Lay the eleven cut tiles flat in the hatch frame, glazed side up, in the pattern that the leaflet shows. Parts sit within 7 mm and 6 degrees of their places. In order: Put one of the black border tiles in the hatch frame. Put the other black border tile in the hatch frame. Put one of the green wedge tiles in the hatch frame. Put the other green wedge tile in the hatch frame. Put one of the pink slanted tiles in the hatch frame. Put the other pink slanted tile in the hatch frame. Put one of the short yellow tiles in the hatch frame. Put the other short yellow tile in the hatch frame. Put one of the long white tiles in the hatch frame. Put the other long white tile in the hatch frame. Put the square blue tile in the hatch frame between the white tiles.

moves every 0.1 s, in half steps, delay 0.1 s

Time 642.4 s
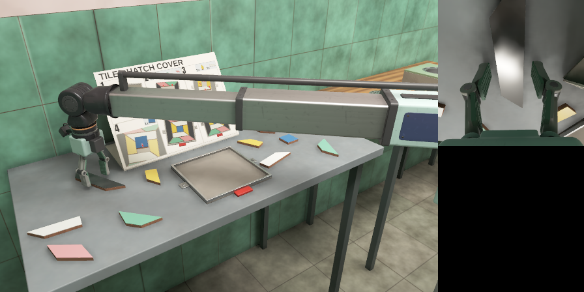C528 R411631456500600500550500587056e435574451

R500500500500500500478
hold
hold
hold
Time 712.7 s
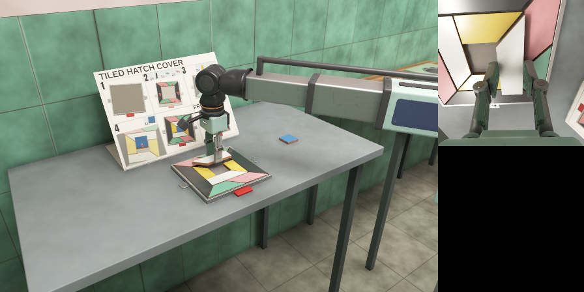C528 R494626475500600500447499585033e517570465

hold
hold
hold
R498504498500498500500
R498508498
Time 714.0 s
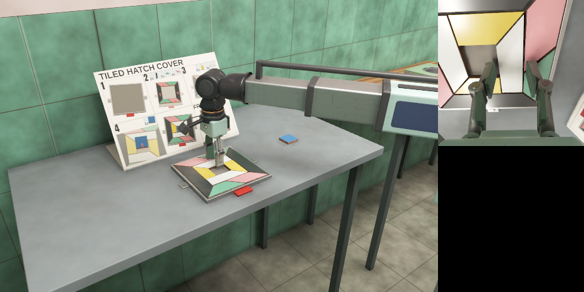C528 R494629475500600500446500584042e517573465

hold
R503490503
R512480508500500500524
R536466523
R565462541
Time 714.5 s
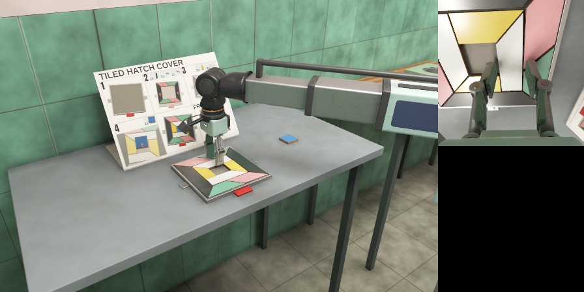C528 R495628475500600500446500584040e518572466

R601470563
R629482579
R646492590500498500500
R653498595
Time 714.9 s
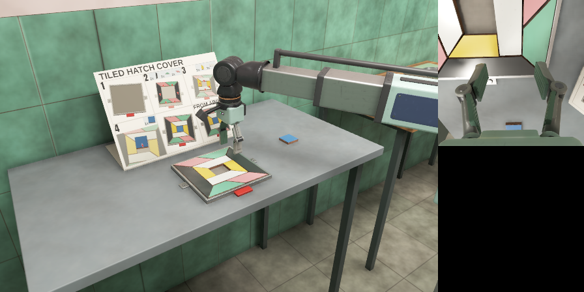C528 R506623483500600500446500584064e531567473

R653504596
R653512595
R646520592
R634526582
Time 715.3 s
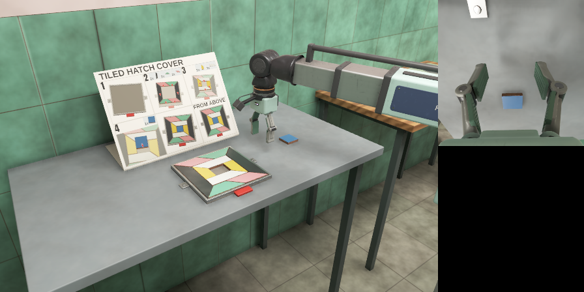C528 R535623501500600500445500584064e555568486

R603526565
R572520545
R539512526
hold
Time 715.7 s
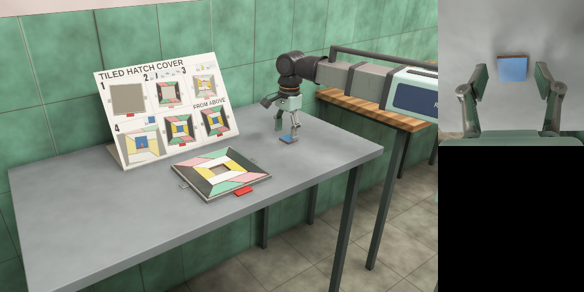C528 R555627513500600500445500584064e572571495

hold
hold
hold
R498510498
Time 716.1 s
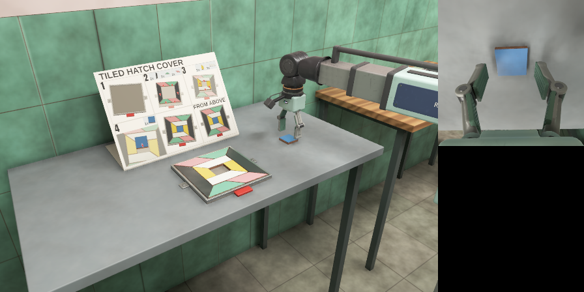C528 R557628514500600500445500584064e574572496

R496518501
R498522500
R498518500
R500512500
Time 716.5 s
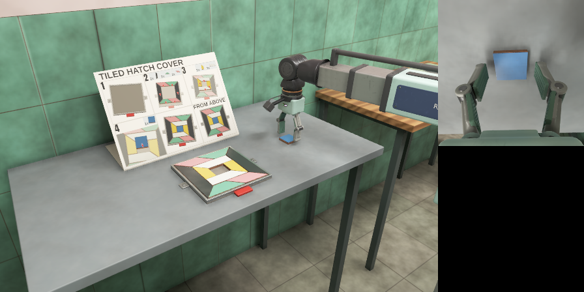C528 R556630514500600500445500584064e574574497

hold
hold
hold
R500500500500498500477
hold
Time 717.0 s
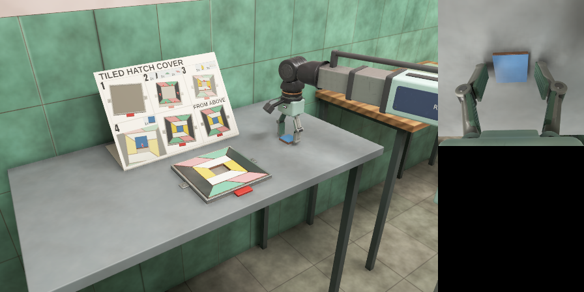C528 R556632514500600500445500584064e574575497

hold
hold
hold
hold
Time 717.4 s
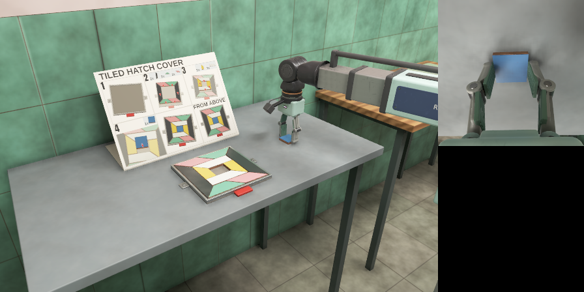C528 R556632514500600500445500583045e574575497

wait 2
R500486500
R498472498
R487452489
R472442476
R444454451500502500500
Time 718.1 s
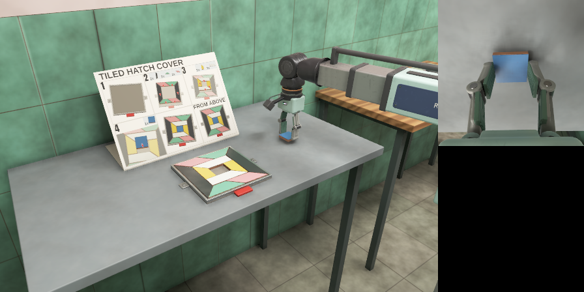C528 R556628514500600500445500583045e573572496

R416472429
R391490408
R378498396
R373500391
